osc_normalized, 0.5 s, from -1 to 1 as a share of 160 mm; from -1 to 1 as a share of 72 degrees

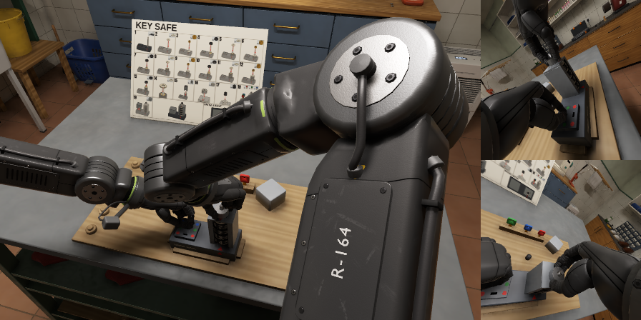R 450 -41 141, 0 0 -100, 85 -52 0, 19, tips 13 24 104, 21 56 105, 5 56 105, -8 35 47, -18 35 43. L 452 42 58, -2 -32 -95, -48 84 -27, 0, tips 12 -40 101, 14 -47 105, 5 -37 58, -8 -34 51, -18 -34 46. Base. Camera 82 -174 638, 70 18 -69, 24 -97 -1

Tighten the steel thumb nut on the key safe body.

[0.000, -0.001, 0.003, 0.000, 0.000, 0.064, 0.48, -0.007, -0.079, 0.018, 0.009, 0.049, 0.008, 0.002, 0.046, 0.013, 0.000, 0.000, 0.000, 0.000, 0.000, 0.000, 0.000, 0.000, 0.000, 0.000, 0.000, 0.000, 1.00, 0.000, 0.000, 0.000, 0.000, 0.000, 0.000, 0.000, 0.000, 0.000, 0.000, 0.000, 0.000, 0.000, 0.000, 0.000, 0.000, 0.000, 0.000]
